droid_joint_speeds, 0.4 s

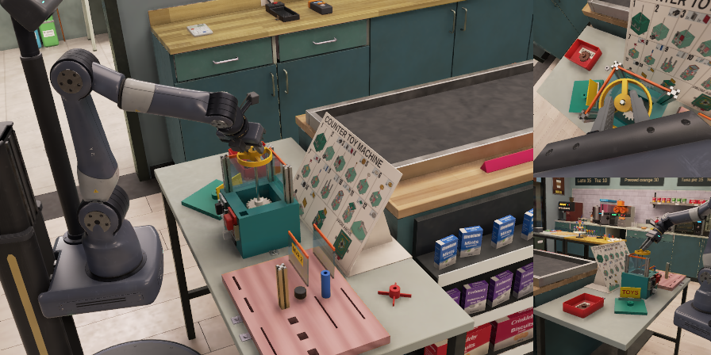R joints 9 7 97 41 66 -82, 462 73 1059, 33 55 -77, 86 -51 0, 29. Torso joints 416. Base. Camera 376 -1390 1805, 7 87 -50, 99 -12 -7

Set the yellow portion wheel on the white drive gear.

[0.00, 0.22, 0.30, 0.19, -0.36, -0.38, 1.00, 0.000, 0.000, 0.000, 0.000]
